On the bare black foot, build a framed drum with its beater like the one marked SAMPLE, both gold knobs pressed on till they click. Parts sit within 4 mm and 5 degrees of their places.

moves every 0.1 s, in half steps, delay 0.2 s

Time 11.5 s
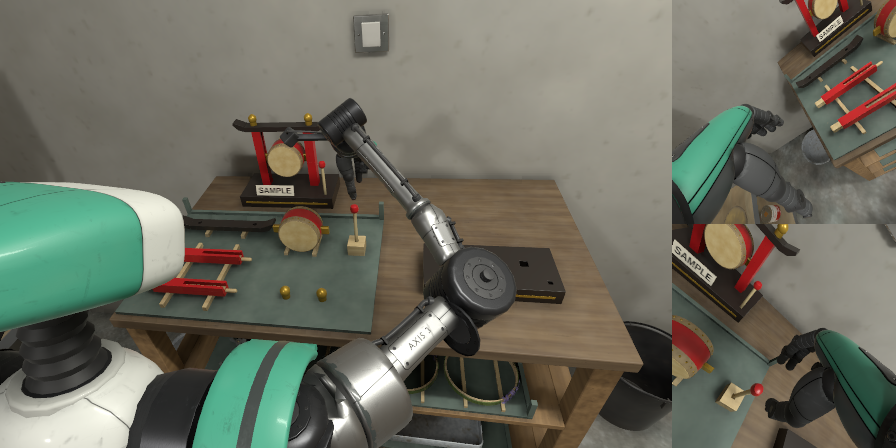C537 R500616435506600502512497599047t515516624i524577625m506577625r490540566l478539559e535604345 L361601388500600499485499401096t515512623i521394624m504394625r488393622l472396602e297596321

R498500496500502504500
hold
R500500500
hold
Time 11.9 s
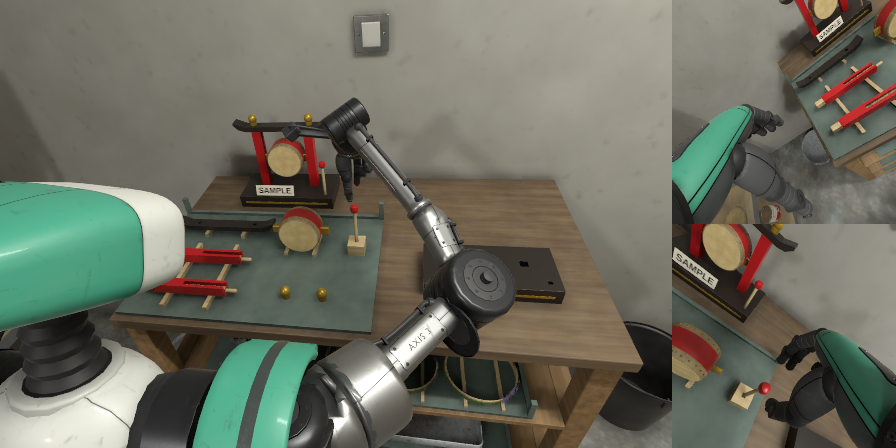C537 R499616435500600500515500599047t515516624i524577625m506577625r490540566l478539559e535605345 L361601388500600499485499401096t515512623i521394624m504394625r488393622l472396602e297596321

hold
R504514500500502500500t500505500i500496500m500495500
R507528501
R506540499i500496500m500495500
R502544499t500504500i500496500m500495500
R500544500i500496500m500495500
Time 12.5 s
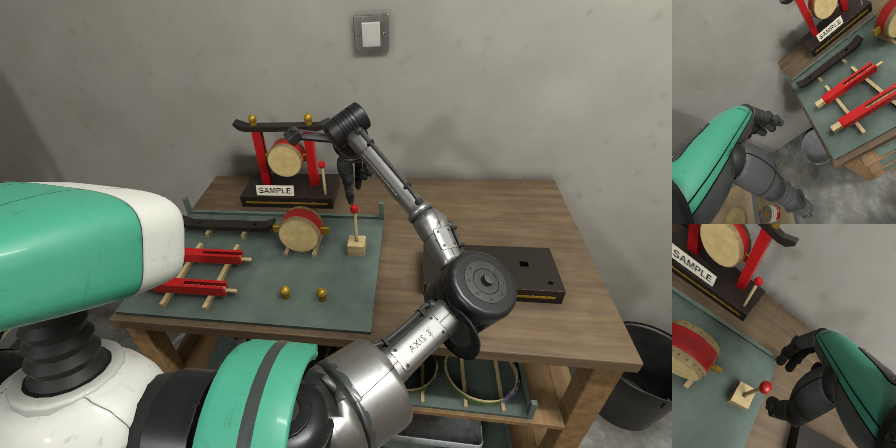C537 R499619435500600500516500599040t515519624i524574625m506574625r490540566l478539559e536606344 L361601388500600499485499401096t515512623i521394624m504394625r488393622l472396602e297596321

R500538500t500503500i500496500m500495500
R499524498t500503500i500496500m500495500
Rt500503500i500496500m500495500
R500500500t500503500i500496500m500495500
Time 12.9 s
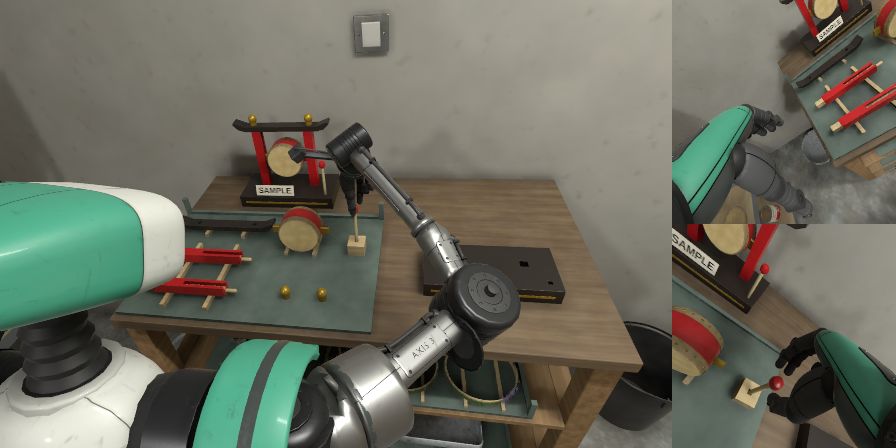C537 R500628435500600500516500599031t515523624i524570625m506568625r490540566l478539559e537610343 L361601388500600499485499401096t515512623i521394624m504394625r488393622l472396602e297596321

Rt500504500i500496500m500495500
Ri500496500m500495500
Rt499504500i500496500m500495500
Rt499504500i500496500m500494500
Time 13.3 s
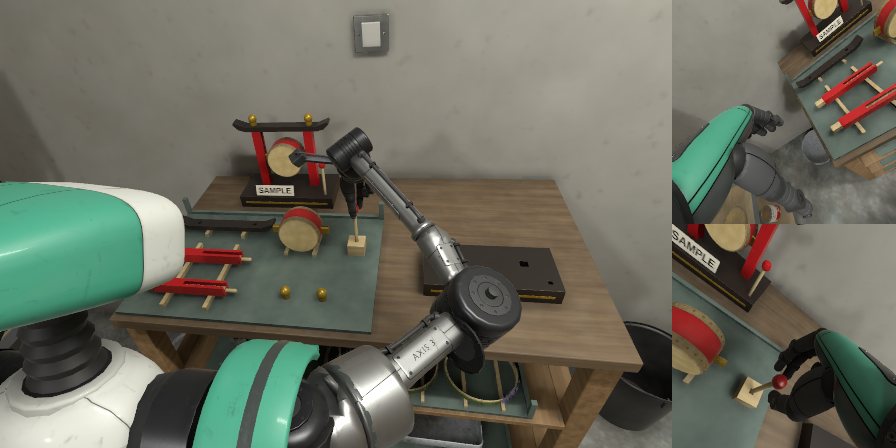C537 R500630435500600500516500599022t516526624i524565625m506561626r490540566l478539559e537611342 L361601388500600499485499401096t515512623i521394624m504394625r488393622l472396602e297596321

Rt500504500i500496500m500494500
Rt500502500i500495500m500494499
Ri500499500m500498499
Rt501507498i499499499m500498498r500500498l501500499
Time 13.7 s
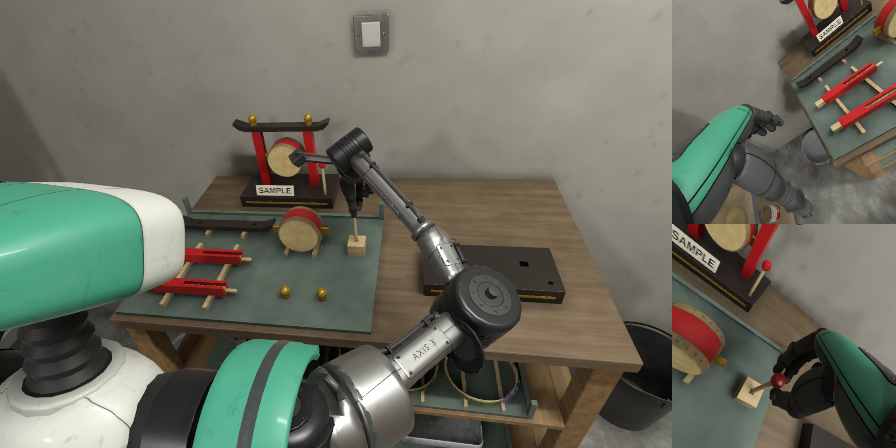C537 R500630435500600500516500599013t515530624i524560625m506555626r490540566l478539559e537611342 L361601388500600499485499401096t515512623i521394624m504394625r488393622l472396602e297596321

Rt501511497i499498499m499497498r500500497l501500497
R500496500i499497499
R499486498i499495499m499495498r500500497l501500497
R499472498i499494498r500500497
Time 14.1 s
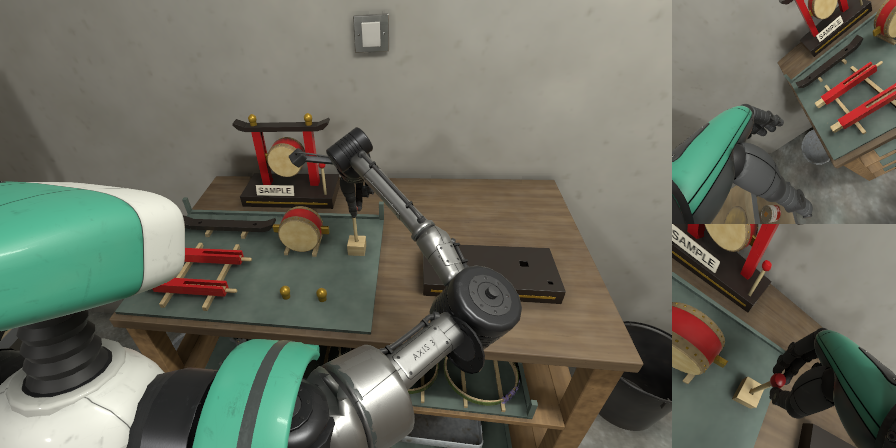C537 R500630435500600500516500599011t515531624i524560625m506554625r490540565l479539558e537611342 L361601388500600499485499401096t515512623i521394624m504394625r488393622l472396602e297596321

R500450500t500507498m500497499l500500498e495476509
R505434498r500500497l500500498e495470509
R535436485e509474490
R570450469r499500497l500501498e526482465
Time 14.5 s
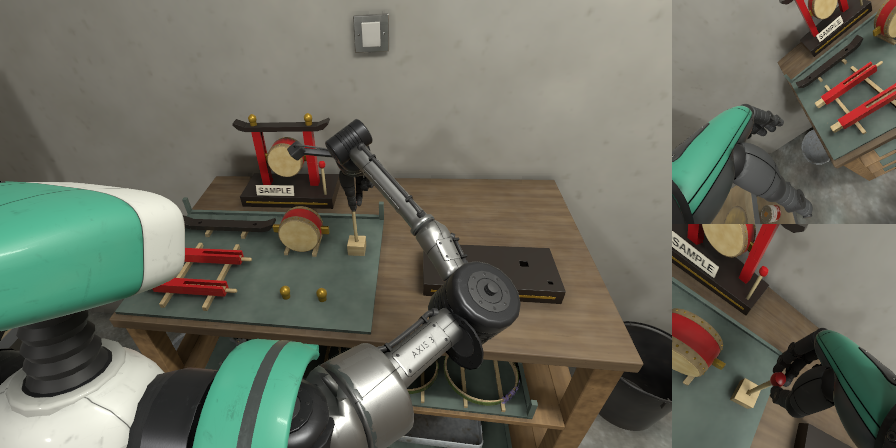C537 R500624435500600500516500599009t515532624i524560625m506552625r491540561l479539555e537608343 L361601388500600499485499401096t515512623i521394624m504394625r488393622l472396602e297596321

R602462458
R614476450
R619484448i499494498r500501499l500501499
R619488448
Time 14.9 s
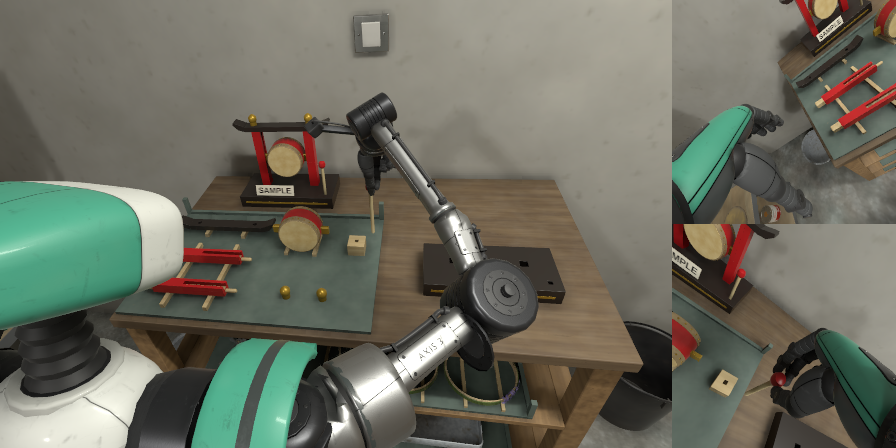C537 R513613429500600500516500599009t515532624i524560625m506552625r490540558l479540553e541604337 L360601388500600499485499401096t515512623i521394624m504394625r488393622l472396602e297596321

R621490447499500503500
R621496447t500508498r500501499l500501499
R621500447
R621504447
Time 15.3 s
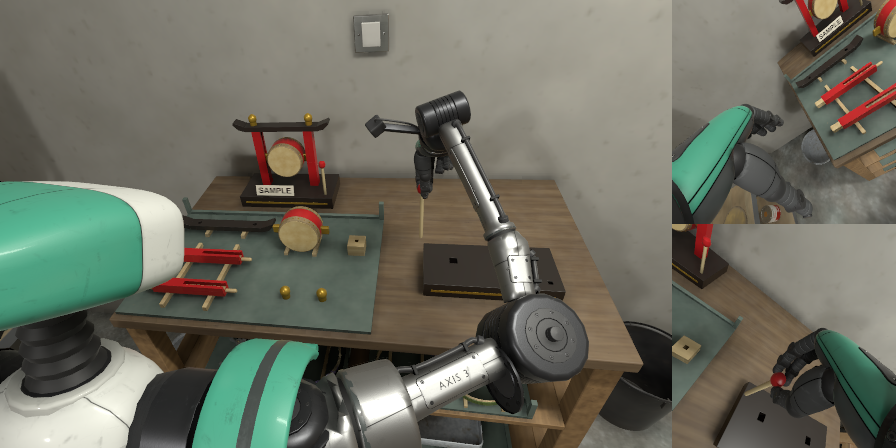C537 R538610419499600500516500599009t515532624i524560625m506552625r490541557l478541552e548604323 L361601388500600499485499401096t515512623i521394624m504394625r488393622l472396602e297596320

R620506445m500499499r500501499e511490451
R619510448e507490457
R617514449
R614520450
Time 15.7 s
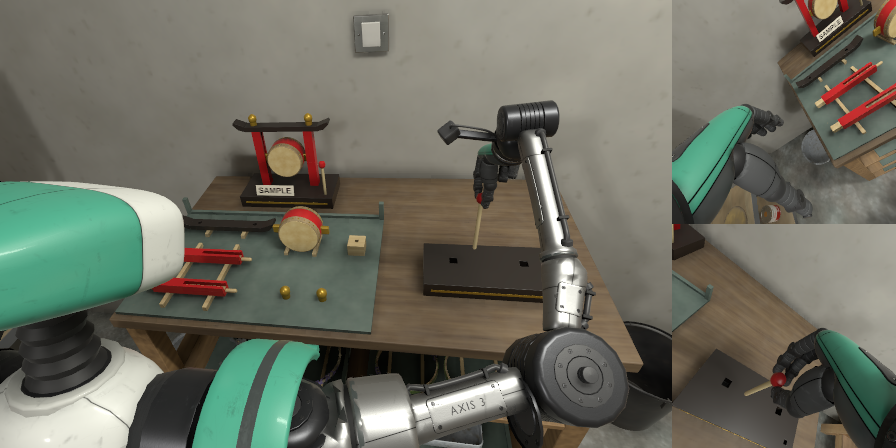C537 R564611407499600500516500599009t514532624i524560625m506552625r490542556l478542551e551603311 L361601388500600499485499401096t515512623i521394624m504394625r488393622l472396602e297596321

R601528456
R582530464
R551530477
R524526490
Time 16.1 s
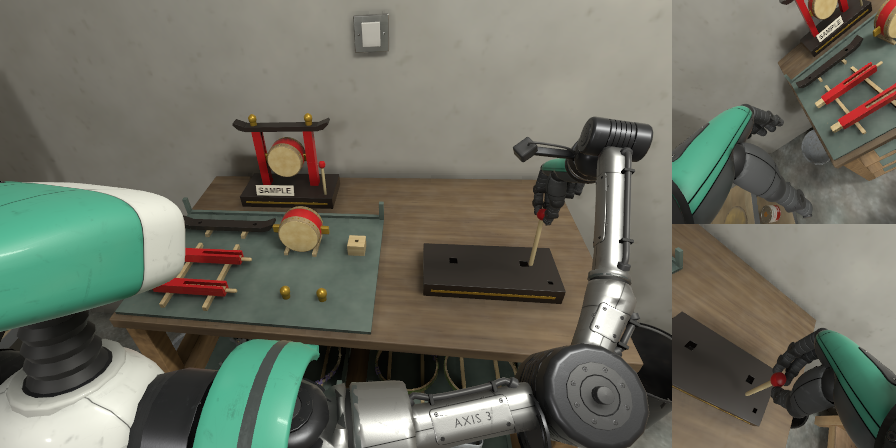C537 R588615397499600500516500599009t514532624i524560625m506553625r490542556l478542551e552602306 L361601388500600499485499401096t515512623i521394624m504394625r488393622l472396602e297596321

R507514495
hold
hold
hold
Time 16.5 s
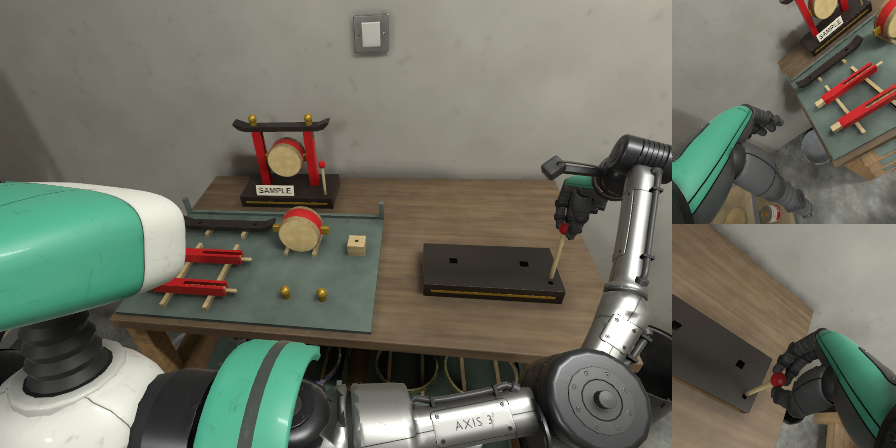C537 R595620394499600500516500599009t514532624i524560625m506553625r490542556l478542551e552603305 L361601388500600499485499401096t515512623i521394624m504394625r488393622l472396602e297596321

hold
Rt502507498i499493498m501499500
R502504499501500502500
R504508498502500504500
R505510498502500505500
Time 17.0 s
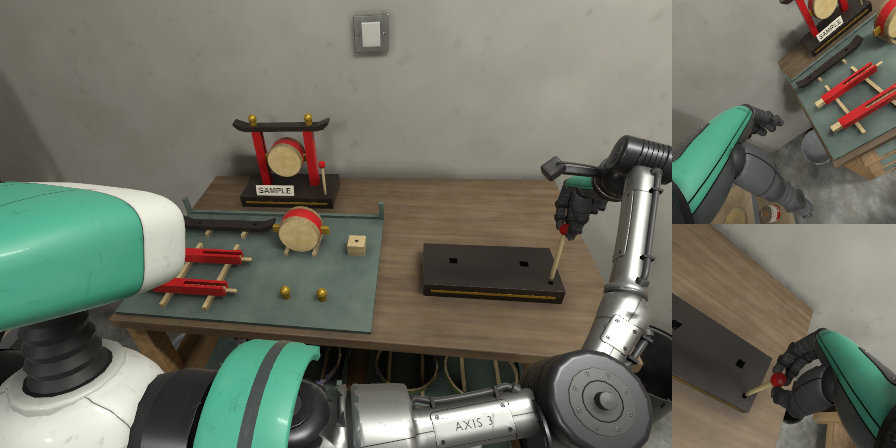C537 R595620394499600500516500599009t514532624i524560625m506553625r490542556l478542551e552603305 L361601388500600499485499401096t515512623i521394624m504394625r488393622l472396602e297596321

R505508496
R503510497
R502510499
R500512500
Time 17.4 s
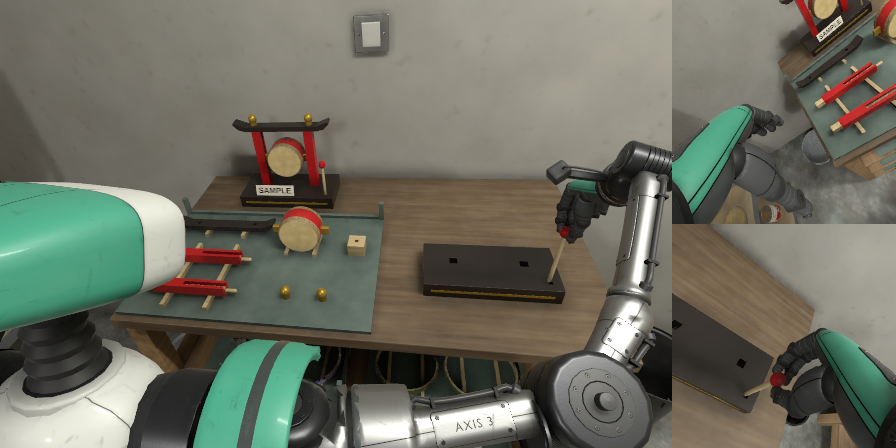C537 R596622393496600501516500599009t515532624i524560625m507553625r490542556l478542551e552603304 L361601388500600499485499401096t515512623i521394624m504394625r488393622l472396602e297596321

R500514500501500502500
R500494500500500500500t502505499i499495498m499498499
Rt501503500i499500500m499497499
Rt500502500r500500501l501500501
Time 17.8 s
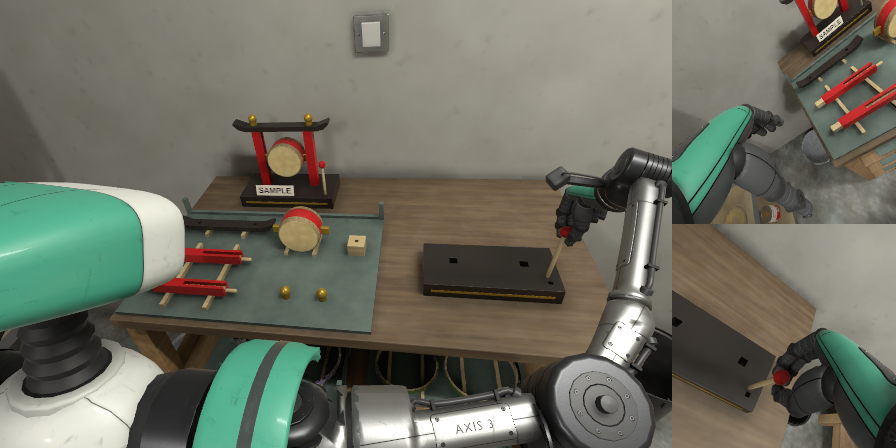C537 R596625394496600501516499599002t515536623i523555624m507552625r490542556l478542551e553604303 L361601388500600499485499401096t515512623i521394624m504394625r488393622l472396602e297596321

Ri500499500
Rt500502500i500497500m500499500
hold
R500494500t500500501i500499499r500500501l500499501
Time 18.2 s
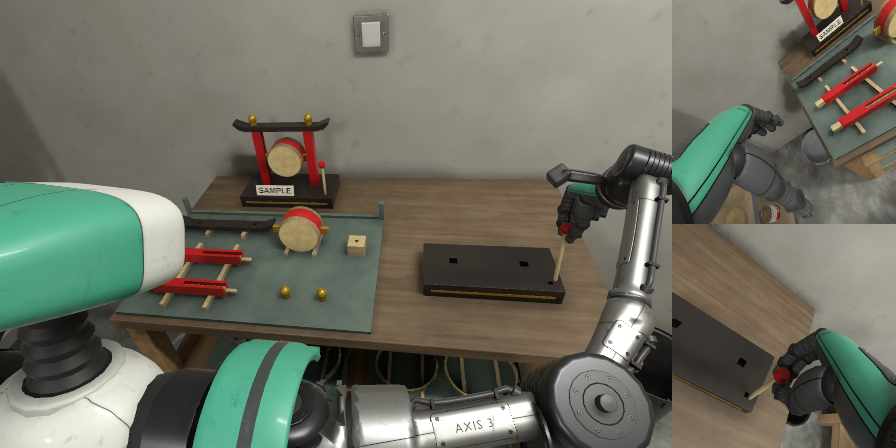C537 R596623393496600501516499599001t515537623i523557625m506549624r490542557l479542551e552603304 L361601388500600499485499401096t515512623i521394624m504394625r488393622l472396602e297596321

R500486500t500501500i500498499r500499502l500499502
R500486500r500499502l500499502
Rt500502499r500499502
R499498498i500499500l501499501
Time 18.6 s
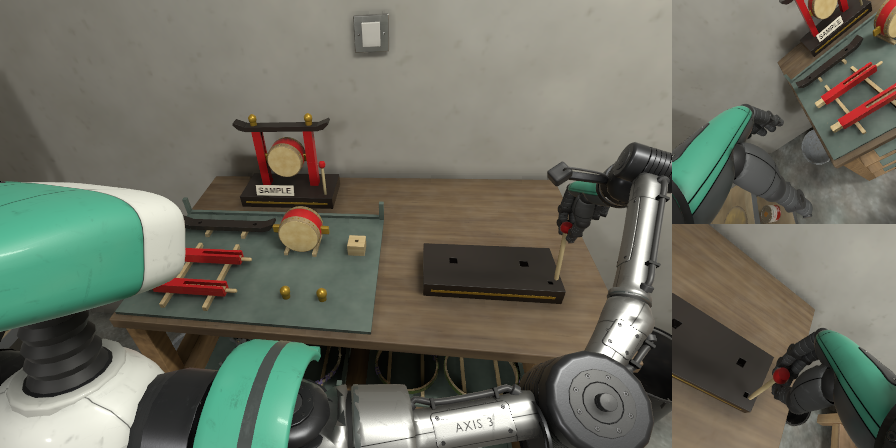C537 R596622393496600501516499599001t515537624i523556624m506549624r490542558l478541553e552603304 L361601388500600499485499401096t515512623i521394624m504394625r488393622l472396602e297596321

hold
Rt501502500
R500502500503500503500
R501506497510500507500
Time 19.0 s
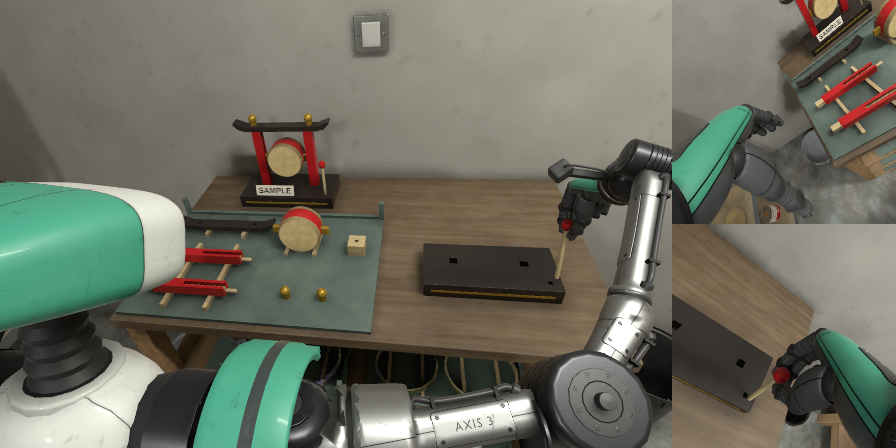C537 R596621393496600501516499599000t515537623i524556625m506549624r490541560l479540554e552603305 L361601388500600499485499401096t515512623i521394624m504394625r488393622l472396602e297596321

R501510493513500510500i500498499m500499500
R501508493512500508500
R500506496i499498500
R500506500
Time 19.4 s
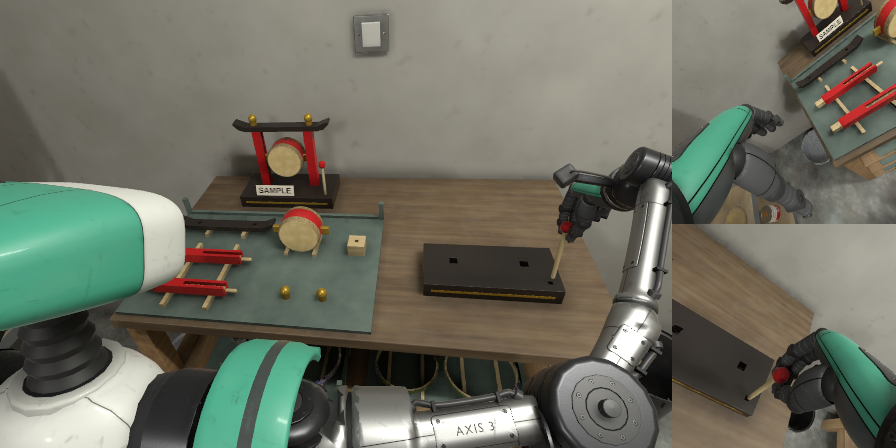C537 R596623393492599507516495599000t515537624i524556625m506549624r490541560l479540554e553603302 L361601388500600499485499401096t515512623i521394624m504394625r488393622l472396602e297596321

R500508500
R500510500t500503499m500499500
R499512498i500499500m501500500
R499512498t500503499i500499500m500499500
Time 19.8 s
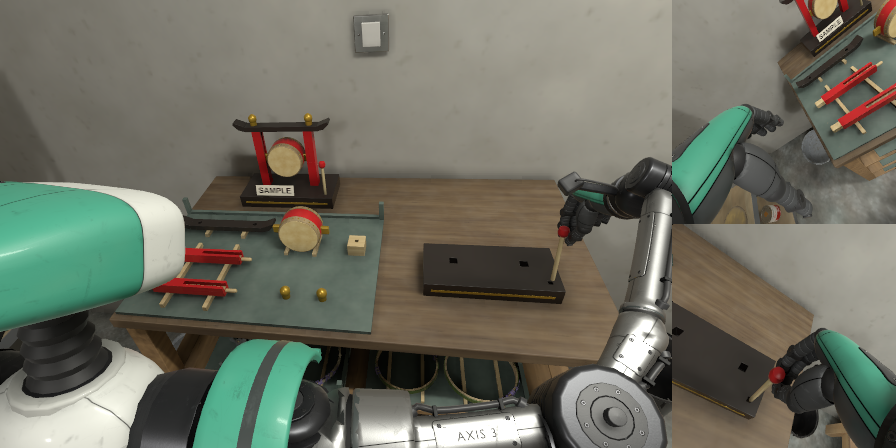C537 R596624393491599509516492598000t515538624i523554625m506548624r490541560l479540554e553603300 L361601388500600499485499401096t515512623i521394624m504394625r488393622l472396602e297596321

R502508499t500504499i500498499m500499499r499501499l500501500
R500504500t500505499i500498499l500501499
Rm500498499r500501498l500501498
Rt500504499i500499500r500501498
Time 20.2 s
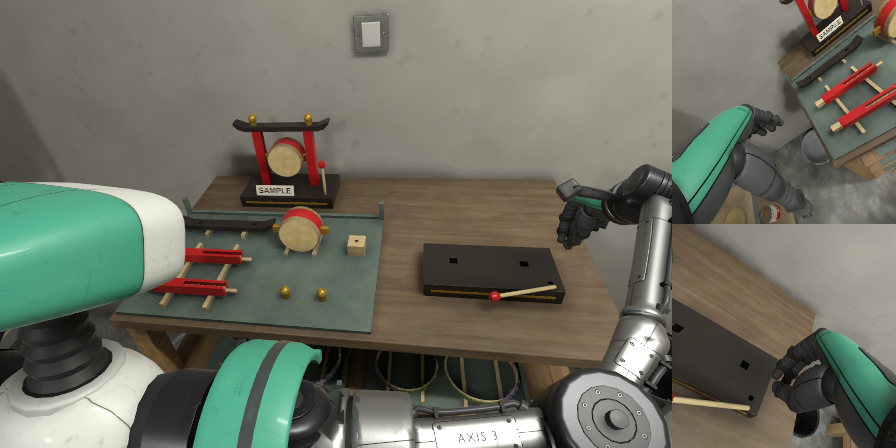C537 R596626393491599509516492598000t515539623i523553625m506548625r490541560l479540554e553603299 L361601388500600499485499401096t515512623i521394624m504394625r488393622l472396602e297596321

Rt499500500i500501501m500499500r500501498
Rt499500500r499500500
Ri500499500r500499501l500499501
Rt500501500i500499500r500499502l500499502
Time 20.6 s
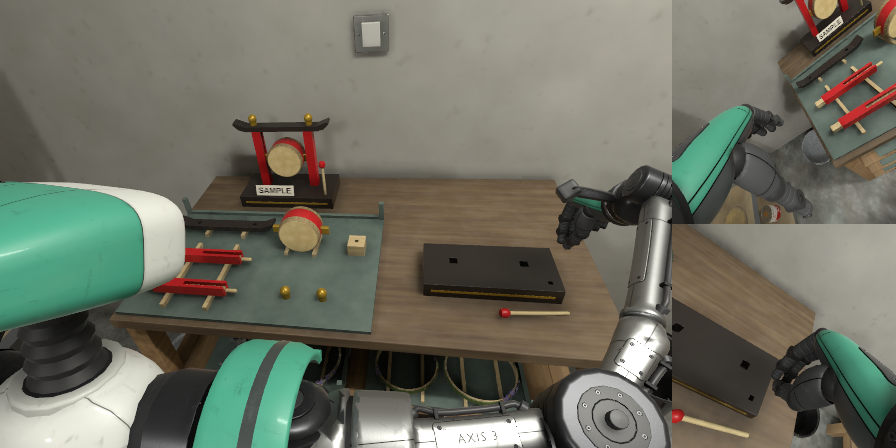C537 R596627393491599509516492598000t516541623i523552624m506549625r490542558l479541552e553603298 L361601388500600499485499401096t515512623i521394624m504394625r488393622l472396602e297596321

Rt500504499i500498499m500498499
Rt500506498i500498499r500501500l500501500
Rt500502500i500499500m500500499r500501498l500501499
R491500495501498497500t500499500i500502501m500502500r500500499
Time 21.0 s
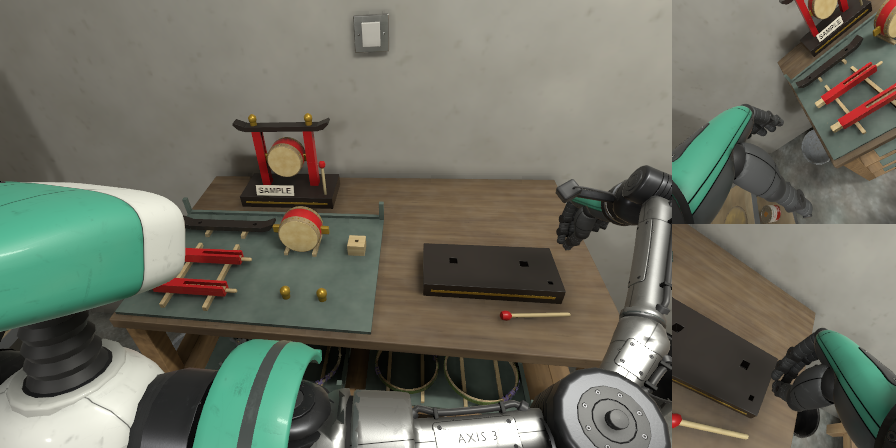C537 R596627393491599509516492598000t516540624i523552625m507549625r490541559l478540554e553603298 L361601388500600499485499401096t515512623i521394624m504394625r488393622l472396602e297596321

R480500489499496492500t499493501i501508501m500509501r500499503l501499502
R458508475498492486500t499487501i500513501m501516502r500499504l500499503
R430522461497488479500t499487500i500513500m500516500l501498505
R413546451497486477500i500509500r500500502
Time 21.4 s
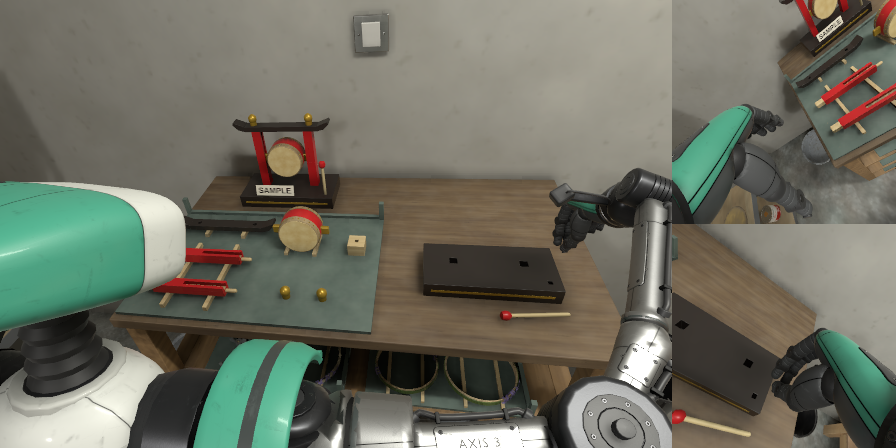C537 R594627392493599509515492599000t516539624i523554625m507552625r490542559l478541553e553602295 L361601388500600499485499401096t515512623i521394624m504394625r488393622l472396602e297596321

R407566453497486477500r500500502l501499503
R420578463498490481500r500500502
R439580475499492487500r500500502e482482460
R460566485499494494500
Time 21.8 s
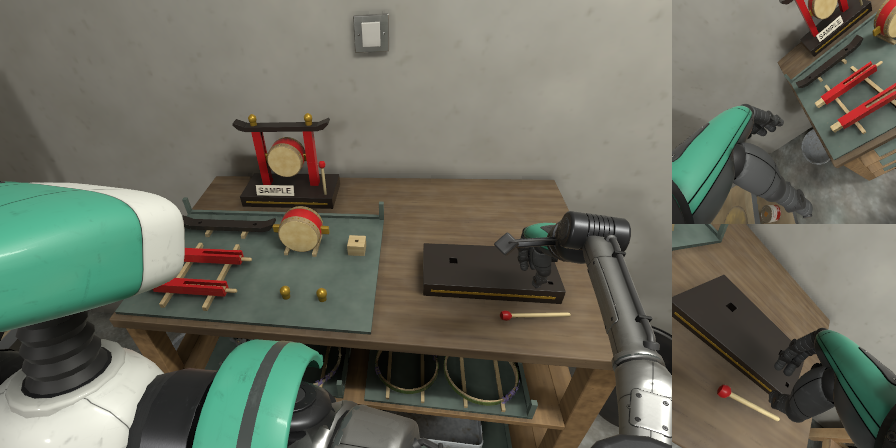C537 R576638382511599507503493600027t515526624i524567626m507568625r490541564l479539559e549593276 L360601388500600499485499401096t515512623i521394624m504394625r488393622l472396602e297596321

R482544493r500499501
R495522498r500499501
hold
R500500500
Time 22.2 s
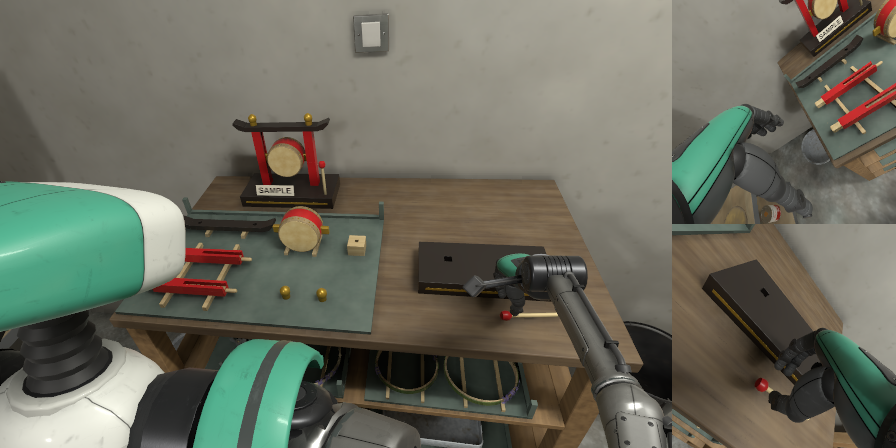C537 R569650379515599507500493600027t515526624i524568626m507568625r490541565l479539559e546590271 L361601388500600499485499401096t515512623i521394624m504394625r488393622l472396602e297596321

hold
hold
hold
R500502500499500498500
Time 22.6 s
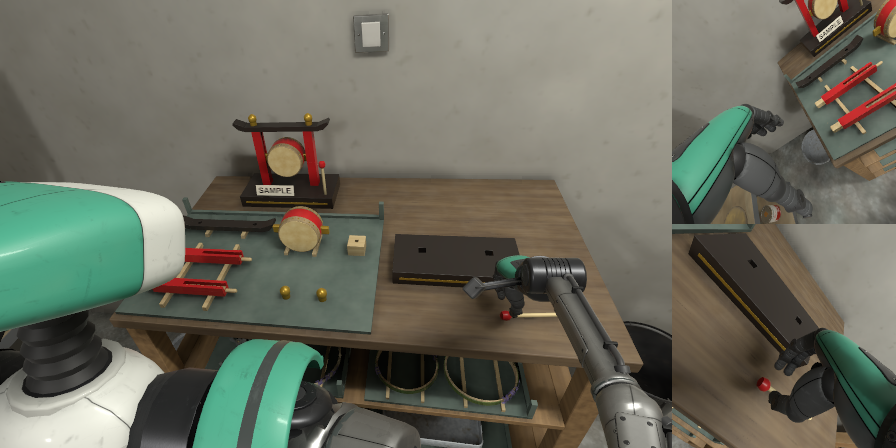C537 R569650379515599507500493600027t515526624i524568626m507568625r490540566l479539559e546590271 L361601388500600499485499401096t515512623i521394624m504394625r488393622l472396602e297596321

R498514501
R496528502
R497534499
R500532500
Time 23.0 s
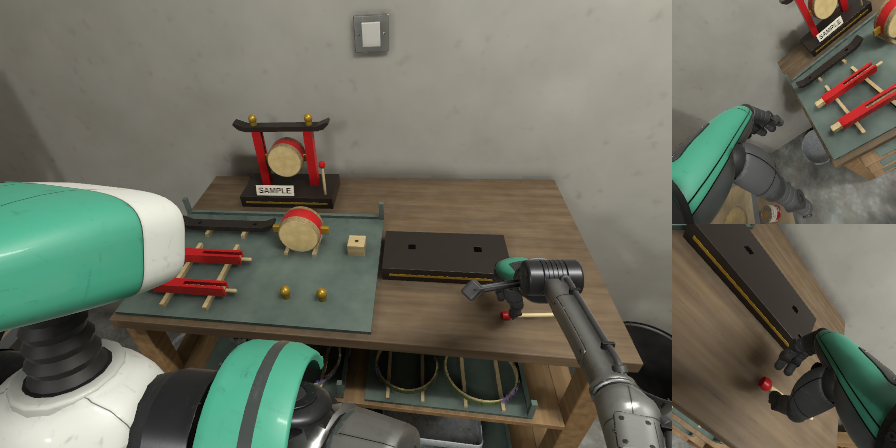C537 R569652379516599507500493600027t515526624i524568626m507568625r490540566l479539559e547590271 L361601388500600499485499401096t515512623i521394624m504394625r488393622l472396602e297596321

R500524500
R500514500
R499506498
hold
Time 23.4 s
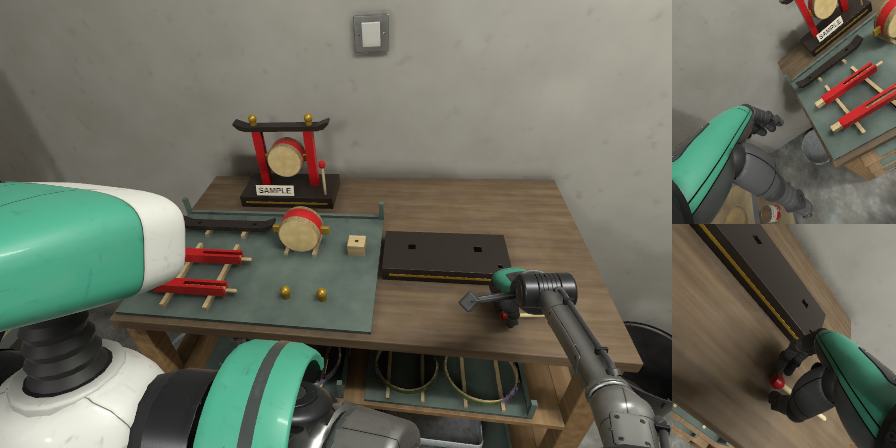C537 R569659379516599507500493600027t515526624i524568626m507568625r490540566l479539559e547591273 L361601388500600499485499401096t515512623i521394624m504394625r488393622l472396602e297596321

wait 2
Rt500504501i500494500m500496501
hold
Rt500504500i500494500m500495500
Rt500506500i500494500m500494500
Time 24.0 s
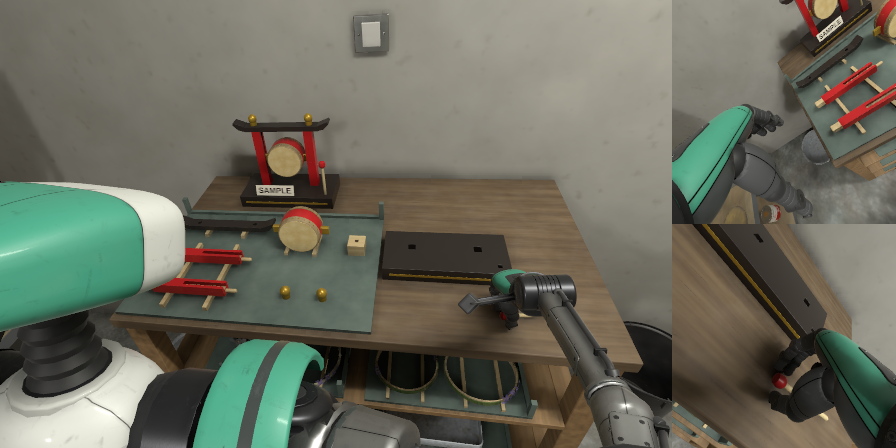C537 R569659379516599507500493600026t515526624i524566626m507567625r490540566l479539559e547591273 L361601388500600499485499401096t515512623i521394624m504394625r488393622l472396602e297596321

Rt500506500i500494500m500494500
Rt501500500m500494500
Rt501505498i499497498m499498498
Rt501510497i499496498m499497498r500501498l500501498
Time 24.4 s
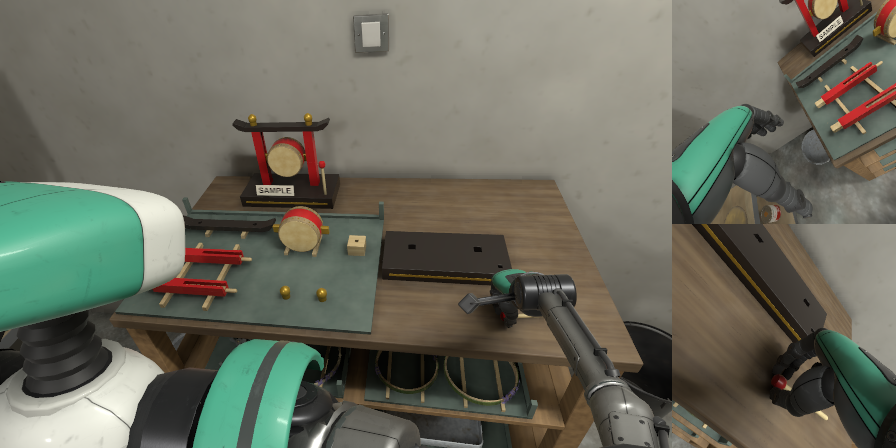C537 R569659379516598507500493600015t515531625i524560626m507561626r490540566l479539559e547591273 L361601388500600499485499401096t515512623i521394624m504394625r488393622l472396602e297596321

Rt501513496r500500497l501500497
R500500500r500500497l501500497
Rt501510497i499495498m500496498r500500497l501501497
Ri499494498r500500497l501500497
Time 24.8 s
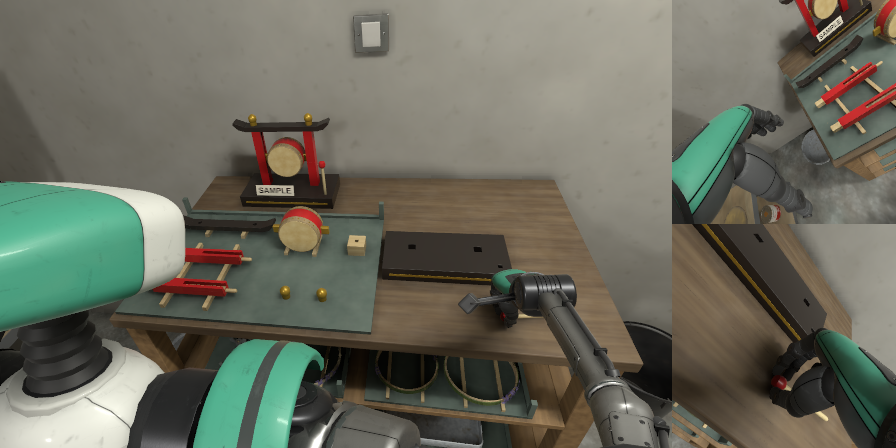C537 R569659379516599507500493600014t515531624i524559626m506560625r490541564l479539558e547591273 L361601388500600499485499401096t515512623i521394624m504394625r488393622l472396602e297596321

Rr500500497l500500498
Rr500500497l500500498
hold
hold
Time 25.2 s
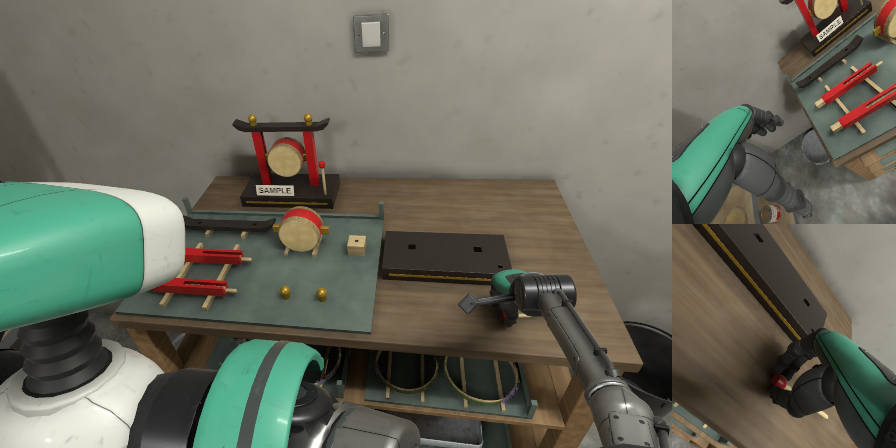C537 R569659379516598507500493600013t515532624i524559625m506560625r490540560l479539554e547591273 L361601388500600499485499401096t515512623i521394624m504394625r488393622l472396602e297596321

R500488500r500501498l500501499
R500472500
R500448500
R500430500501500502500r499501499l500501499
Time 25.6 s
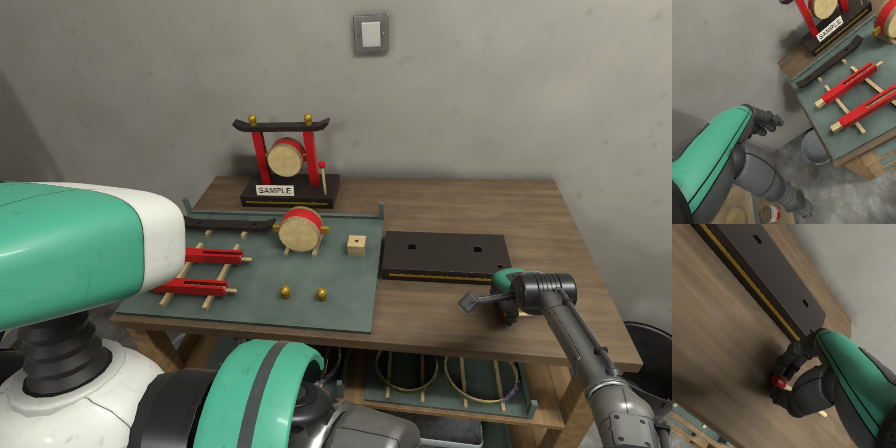C537 R569658379516599507500493600013t515532624i524559625m506560625r490541558l479540552e547591273 L361601388500600499485499401096t515512623i521394624m504394625r488393622l472396602e297596321

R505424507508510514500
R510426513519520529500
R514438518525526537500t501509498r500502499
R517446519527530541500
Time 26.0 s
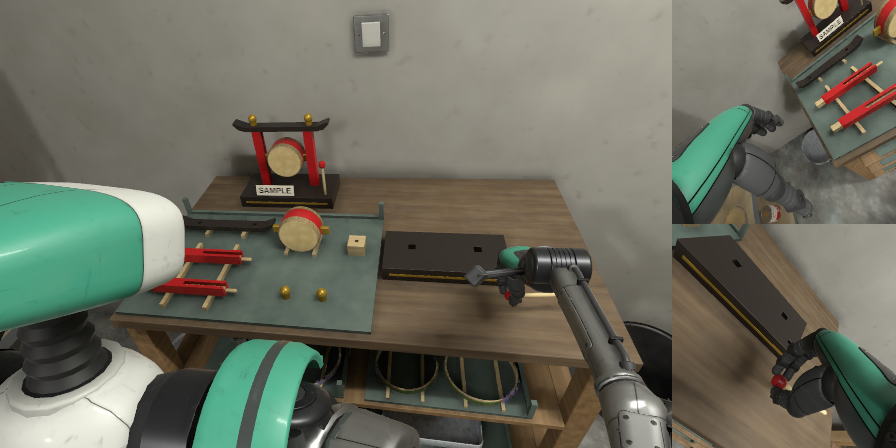C537 R569643380510599510505489599013t515532624i524559625m506560625r490542556l478541551e546590270 L360601388500600499485499401096t515512623i521394624m504394625r488393622l472396602e297596321

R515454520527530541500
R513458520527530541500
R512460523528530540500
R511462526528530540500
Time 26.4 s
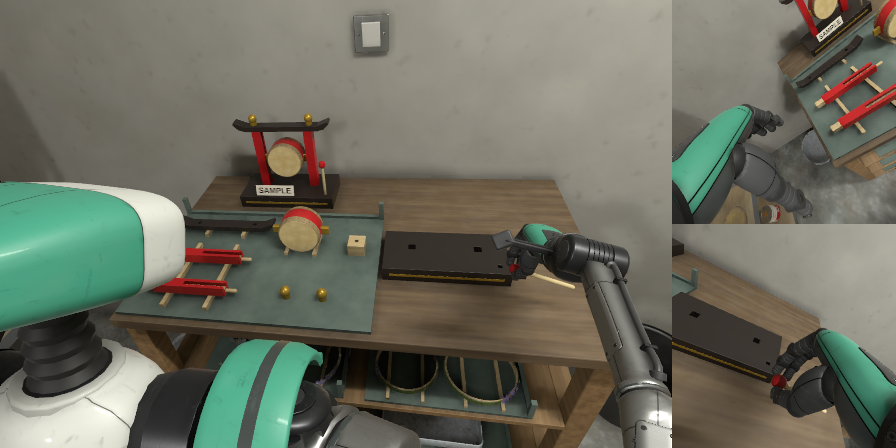C537 R571632385485594530531476592013t514532624i524559625m506560625r490543556l478541551e546591269 L361601388500600499485499401096t515512623i521394624m504394625r488393622l472396602e297596321

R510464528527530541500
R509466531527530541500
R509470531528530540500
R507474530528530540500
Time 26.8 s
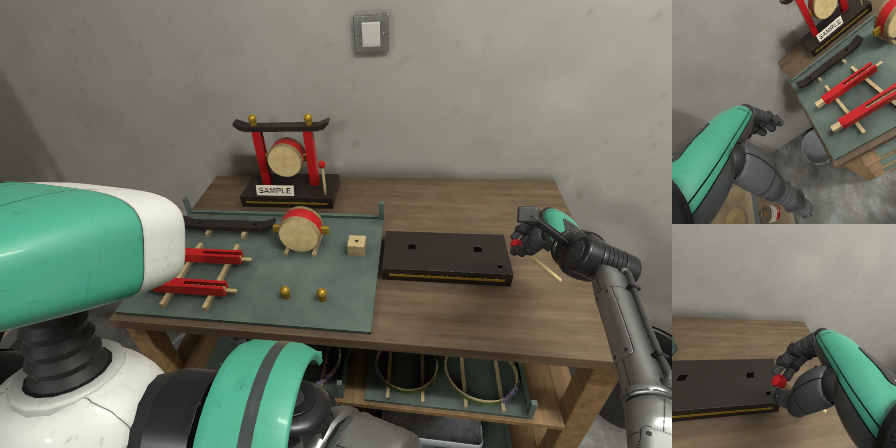C537 R573625391469581550555472579013t514532624i524559625m506560625r490543556l478541551e546592268 L361601388500600499485499401096t515512623i521394624m504394625r488393622l472396602e297596321

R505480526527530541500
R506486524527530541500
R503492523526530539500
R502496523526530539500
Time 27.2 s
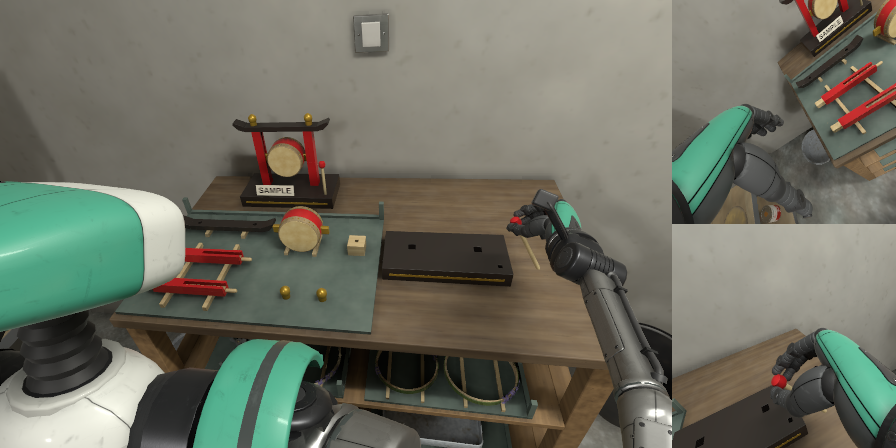C537 R574618398461555574580480557013t514532624i524559625m506560625r490543556l478541551e546590270 L361601388500600499485499401096t515512623i521394624m504394625r488393622l472396602e297596321

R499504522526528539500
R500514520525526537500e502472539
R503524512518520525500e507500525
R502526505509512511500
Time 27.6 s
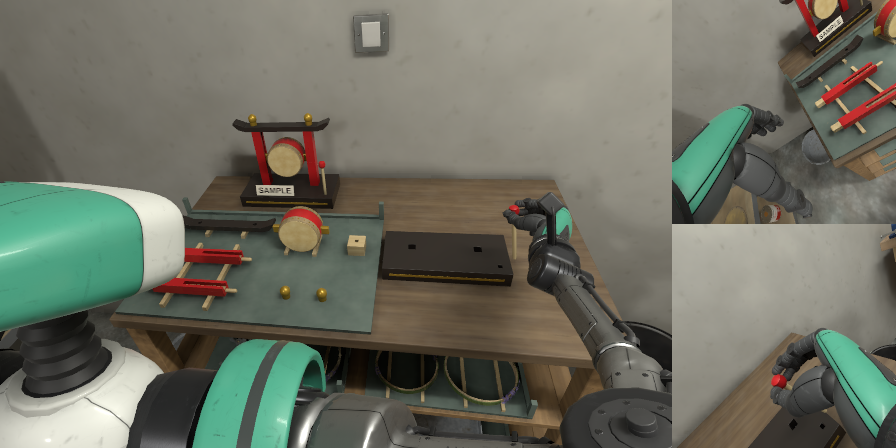C537 R574616404466529590593496536013t514532624i524558625m506560625r490543556l478541551e544577276 L360601388500600499485499401096t515512623i521394624m504394625r488393622l472396602e297596321

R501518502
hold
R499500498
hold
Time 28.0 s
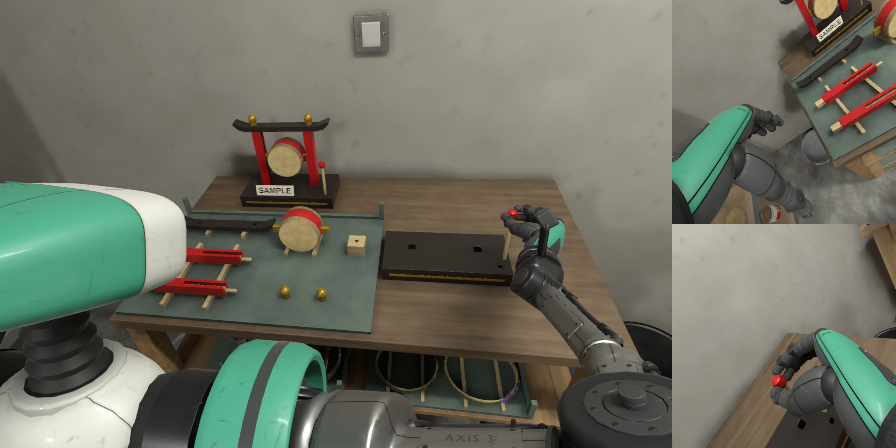C537 R575620406471520594596502529013t514532624i524558625m506560625r490543556l478541551e546578280 L361601388500600499485499401096t515512623i521394624m504394625r488393622l472396602e297597321

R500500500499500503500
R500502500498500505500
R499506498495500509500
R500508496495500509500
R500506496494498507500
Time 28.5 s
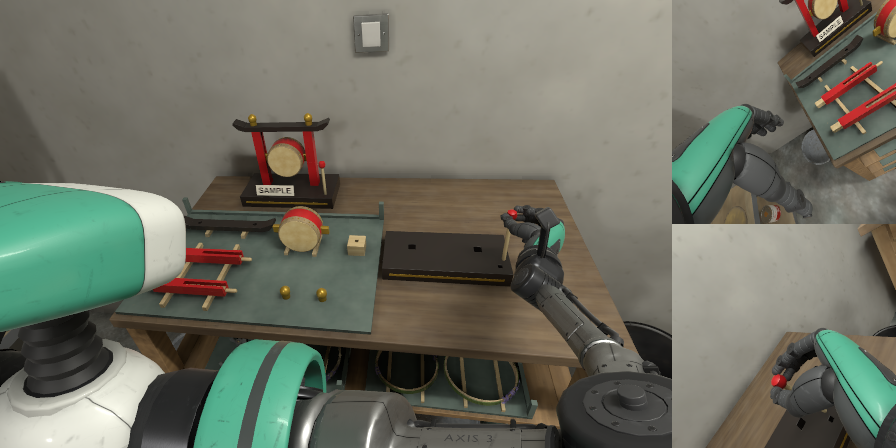C537 R575620406470520593596504529013t514532624i524558625m506560625r490543556l478541551e546578280 L361601388500600499485499401096t515512623i521394624m504394625r488393622l472396602e297596321

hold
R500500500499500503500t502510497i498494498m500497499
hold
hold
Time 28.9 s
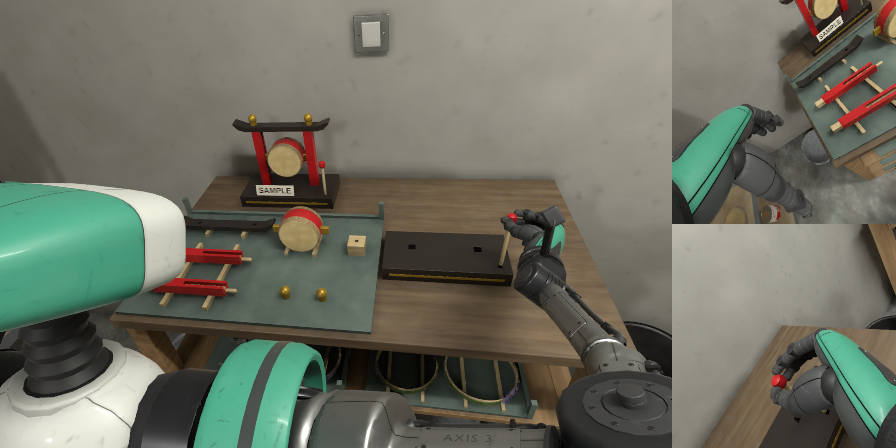C537 R575622405469522592595510530013t514532624i524558625m506560625r490543556l478541551e545577280 L361601388500600499485499401096t515512623i521394624m504394625r488393622l472396602e297596321

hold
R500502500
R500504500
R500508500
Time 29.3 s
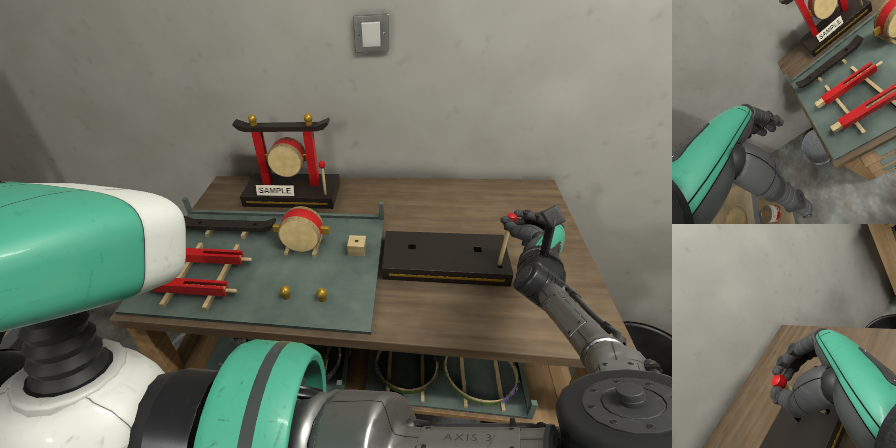C537 R575622405469522593595511529013t514532624i524559625m506560625r490543556l478541551e545577280 L361601388500600499485499401096t515512623i521394624m504394625r488393622l472396602e297596321

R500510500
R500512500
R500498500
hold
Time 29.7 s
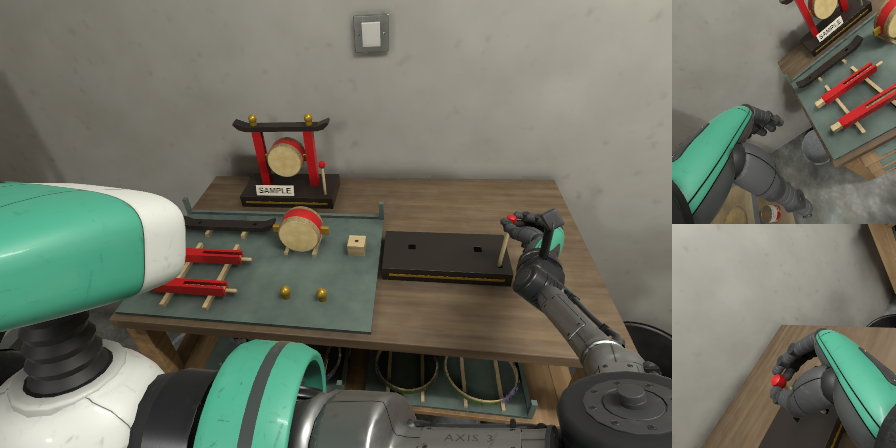C537 R575623405469521593595510529013t515532624i524559626m506560625r490543556l478541551e546578280 L361601388500600499485499401096t515512623i521394624m504394625r488393622l472396602e297596321

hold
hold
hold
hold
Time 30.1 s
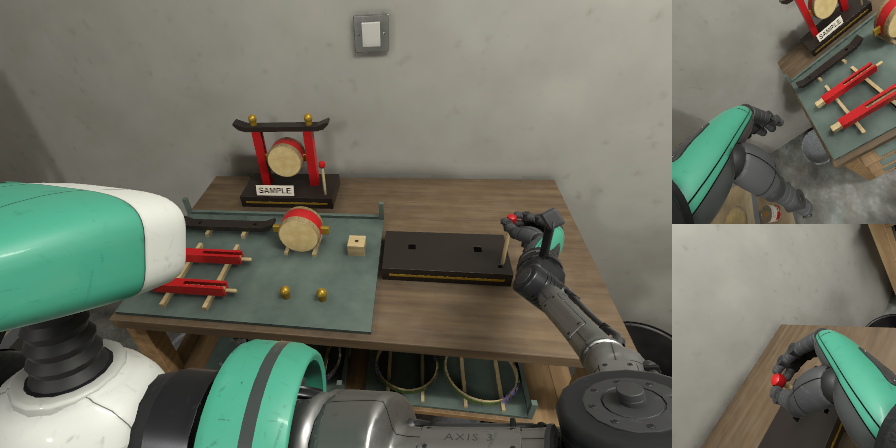C537 R575623405469522592595511529012t515532624i524559626m506559625r490543556l478541551e546578280 L361601388500600499485499401096t515512623i521394624m504394625r488393622l472396602e297597321

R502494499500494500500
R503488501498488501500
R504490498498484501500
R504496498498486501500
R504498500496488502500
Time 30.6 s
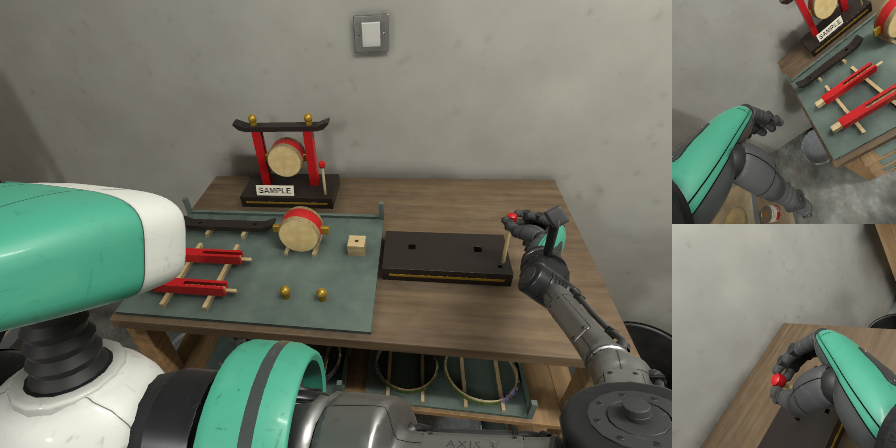C537 R575622405465522591594511533012t515532624i524559626m506559625r490543556l478541551e546581279 L361601388500600499485499401096t515512623i521394624m504394625r488393622l472396602e297597321

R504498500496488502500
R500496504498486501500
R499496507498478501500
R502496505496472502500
